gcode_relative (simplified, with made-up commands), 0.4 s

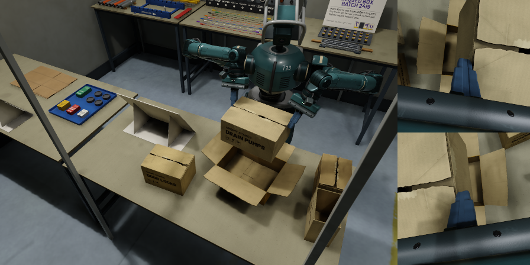R 472 -129 404, 42 8 -90, -21 -96 -18, 0. L 539 128 400, 36 -33 -87, -37 -91 19, 0. Base. Camera 1441 82 1170, -67 -27 -69, -33 94 -4

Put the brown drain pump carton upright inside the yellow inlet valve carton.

T1 G91 G1 X0.0 Y0.0 Z0.0 A0.0 B0.0 C0.0 S0.4
T2 G91 G1 X0.0 Y0.0 Z0.0 A0.0 B0.0 C0.0 S0.2
M100 (base) -0.1 17.9 0.3
